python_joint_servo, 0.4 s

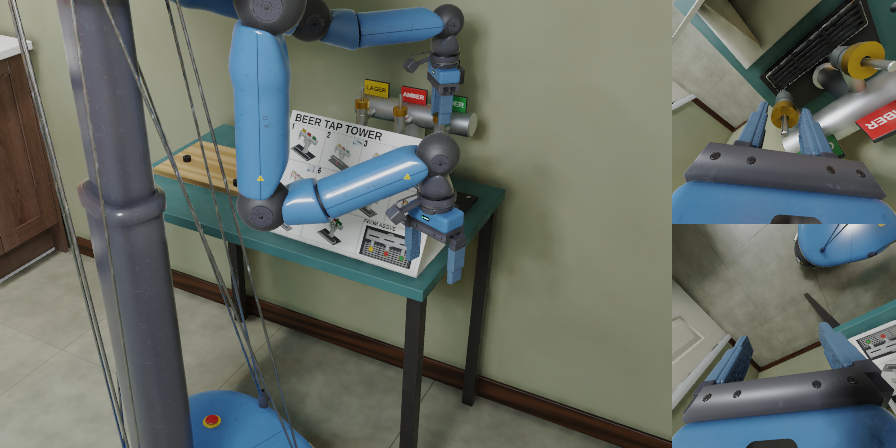R joints 41 -10 125 0 -113 -41, 290 -401 186, 1 -1 -100, 0 100 -1, 94. L joints -24 60 30 0 -91 -5, 674 -53 273, 0 0 -100, 49 87 0, 44. Torso joints 771. Base. Camera -616 -1202 969, 55 66 -50, 76 -64 -1
right.servo_j([0.723, -0.181, 2.180, 0.001, -1.980, -0.723])
right.gripper.move(0.094)
left.servo_j([-0.424, 1.055, 0.532, 0.001, -1.590, -0.083])
left.gripper.move(0.044)
torso.move(0.771)
base.move(0.000, 0.000, 0.000)

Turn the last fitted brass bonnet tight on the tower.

left.servo_j([-0.426, 1.043, 0.557, -0.005, -1.599, 0.880])
